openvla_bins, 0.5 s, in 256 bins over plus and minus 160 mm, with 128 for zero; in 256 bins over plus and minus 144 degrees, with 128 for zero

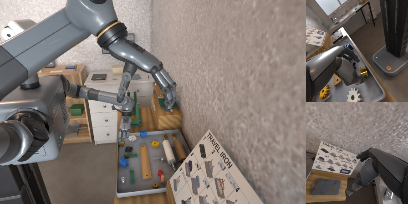R -19 -11 445, -1 90 44, 98 10 -18, 96, tips 17 -13 122, 29 106 123, 6 107 125, -18 107 121. L -189 220 1167, -11 89 43, -7 -44 90, 30, tips 17 -14 124, 26 -78 125, 6 -44 75, -13 -41 67. Base. Camera 775, 1 -90 -44

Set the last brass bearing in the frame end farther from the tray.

128 128 128 128 128 128 255 128 128 128 128 128 128 128 128 128 128 128 128 128 132 130 128 128 128 80 128 128 128 128 128 128 128 128 128 128 128 128 128 128 128
